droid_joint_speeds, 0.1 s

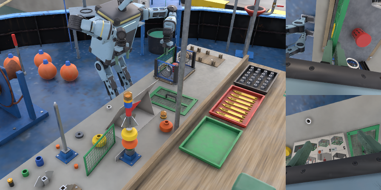R joints 5 122 19 131 -64 72 -134, 339 -333 349, 0 0 -100, 0 100 0, 110. L joints 108 61 -108 130 79 -76 -20, 352 260 169, -1 0 -100, 100 0 -1, 7. Torso joints 467. Base. Camera 1522 -1696 1300, -48 66 -58, 81 59 0

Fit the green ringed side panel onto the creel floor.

[0.01, 0.00, 0.00, 0.01, 0.00, 0.00, 0.01, 0.00, 0.01, 0.02, 0.01, 0.01, 0.01, -0.01, -0.01, 0.78, 0.000, 0.000, 0.000, 0.00]
